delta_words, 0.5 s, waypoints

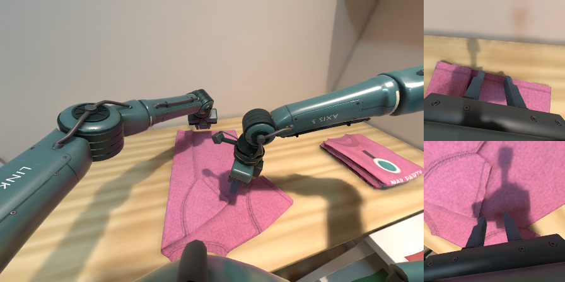R 68 381 272, -13 99 5, 34 0 94, 33. L -40 380 580, -4 82 57, 100 -2 9, 40. Base. Camera 1204, 0 63 78, 100 0 0

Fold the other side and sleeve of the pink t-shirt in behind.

R right 77 up 49 away 114 tipaway 5 cw 26 tipleft 7 L left 47 up 52 near 150 tipnear 4 cw 13 open 1 B500500500
